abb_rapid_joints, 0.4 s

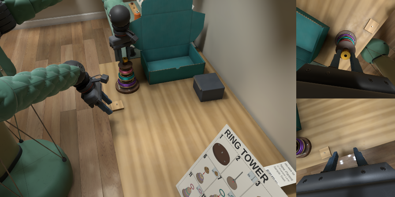R joints 115 32 -121 128 -117 57 87, 661 -16 125, 46 16 -87, 32 -95 0, 48. L joints 104 58 -102 121 -85 86 -166, 659 263 170, 1 0 -100, -74 -67 0, 29. Torso joints 554. Base. Camera 963 -679 816, -15 72 -68, 98 18 -2
T_ROB_R: MoveAbsJ [115.3,31.6,-121.5,128.2,-116.7,57.5,87.0], vmax, fine, tool0;
T_ROB_R: g_MoveTo 48.4;
T_ROB_L: MoveAbsJ [103.9,58.2,-101.6,120.9,-84.5,86.1,-166.2], vmax, fine, tool0;
T_ROB_L: g_MoveTo 28.9;
Set_torso [553.6];
Set_base [0.0,0.0,0.0];

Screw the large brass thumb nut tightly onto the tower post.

T_ROB_R: MoveAbsJ [115.2,31.6,-121.5,128.2,-116.8,57.5,87.1], vmax, fine, tool0;
T_ROB_L: MoveAbsJ [104.6,58.1,-102.6,120.9,-84.3,85.6,-152.3], vmax, fine, tool0;
T_ROB_L: g_MoveTo 43.9;
Set_torso [554.4];
Set_base [-0.1,0.0,0.0];
